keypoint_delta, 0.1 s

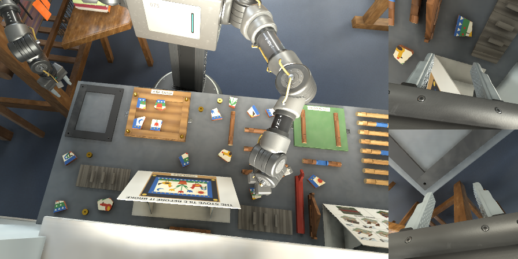R -591 1057 595, 0 100 0, -53 0 -85, 64. L 242 1009 161, 0 100 1, 1 1 -100, 61. Base. Camera 1179, 1 94 35, 100 -1 0

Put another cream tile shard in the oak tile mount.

R500500500500500500500501499 L532538482501499499503500499 B500500500
